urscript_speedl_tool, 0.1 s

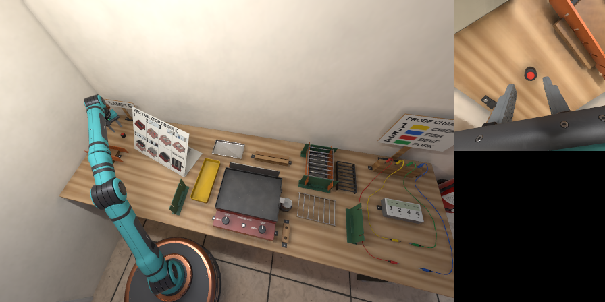R -791 1002 810, 1 100 0, -70 0 -72, 43. Base. Camera 1957, -6 86 52, 100 7 0

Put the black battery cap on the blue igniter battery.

speedl(in_tool([-0.007, 0.000, 0.010, 0.00, 0.00, 0.00]), a=5)
rq_move(156)
set_base([0.000, 0.000, 0.00])
